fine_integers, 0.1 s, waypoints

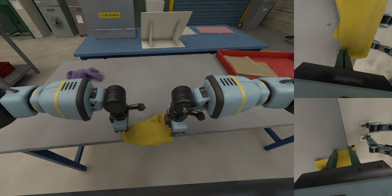R 414 -132 14, -3 0 -100, -100 -3 3, 34. L 435 86 14, 1 0 -100, -100 -1 -1, 2. Base. Head -3 48. Camera 202 -4 482, 67 -3 -74, -5 -100 0
41428,-13172,1415,22410,-21745,-299,3382,43533,8585,1425,-22289,22126,-109,237,0,0,0,-520,8397

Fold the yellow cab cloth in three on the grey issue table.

41655,-13179,1409,22184,-21518,-743,3400,43993,8551,1841,-22387,22129,-203,451,-72,28,2,-620,8398
